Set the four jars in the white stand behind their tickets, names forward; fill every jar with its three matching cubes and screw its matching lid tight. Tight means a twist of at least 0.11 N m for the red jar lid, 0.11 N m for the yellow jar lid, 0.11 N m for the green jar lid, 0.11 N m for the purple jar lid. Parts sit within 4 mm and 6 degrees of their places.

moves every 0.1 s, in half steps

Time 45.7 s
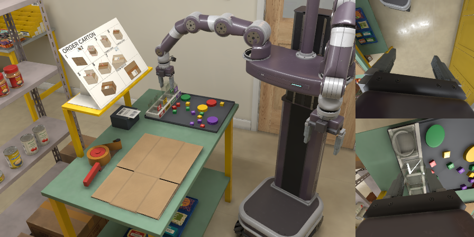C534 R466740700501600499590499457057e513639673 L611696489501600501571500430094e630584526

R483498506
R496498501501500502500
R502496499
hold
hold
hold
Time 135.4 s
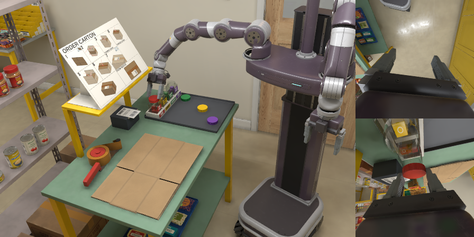C534 R448737666475583450590500455057e511648671 L611696489501600501571500430094e631586527

R503500497524500489500
R504506499518500491500
R505506502511500494500
R507508508501500497500
R507510508487500505500
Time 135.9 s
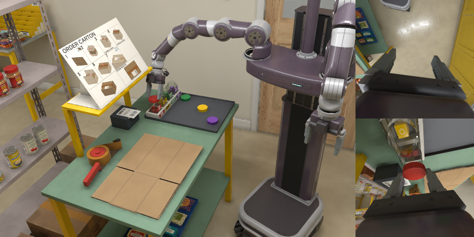C534 R448738666479589459590501455058e509644667 L611696488501600501571500430094e631586528

R506510504474500512500
R505514502476500509500
R504520500483504506506
R504520499492520501500
R502520499499538496500
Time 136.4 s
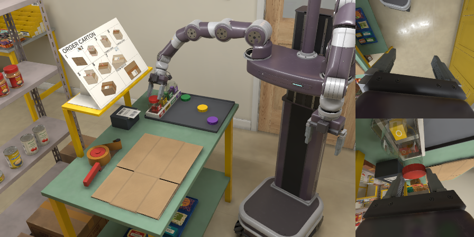C534 R448738667468578446587502451058e512649672 L612696488500600501571500430094e631586527

R502518499500552496500
R504506500500562496500
R504504499501566497500
R504504499502566499500
R504504500502564499500
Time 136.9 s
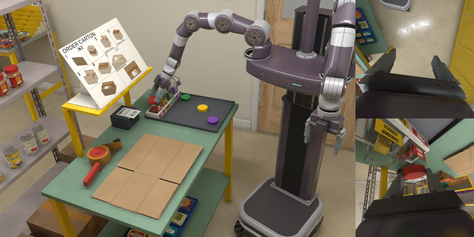C534 R448740667443578474541500409058e511636668 L611696489501600501571500430094e631586528

R504506500501564497500
R505506502500566496500
R505506502503566497500
R505504502503566497500
R505504502503566497500
